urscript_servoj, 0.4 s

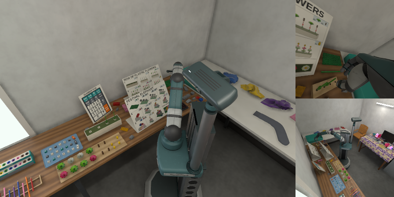R joints 96 50 63 31 0, -4 -736 190, 0 0 -100, -11 -99 0, 25, tips 15 27 124, 24 67 125, 7 67 125. Torso joints 625. Base. Camera 151 690 1192, 6 -75 -66, -100 -6 -3
servoj([1.6778, 0.8684, 1.0913, 0.5394, 0.0011])
rq_move(188)
set_thumb([0.015, 0.027, 0.124])
set_index([0.024, 0.067, 0.125])
set_middle([0.007, 0.067, 0.125])
set_torso([0.625])
set_base([0.000, 0.000, 0.0000])

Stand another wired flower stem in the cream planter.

servoj([1.6806, 0.8792, 1.0964, 0.5203, -0.0028])
set_thumb([0.015, 0.026, 0.125])
set_index([0.024, 0.067, 0.126])
set_middle([0.007, 0.067, 0.126])
set_base([0.000, 0.000, -0.0004])
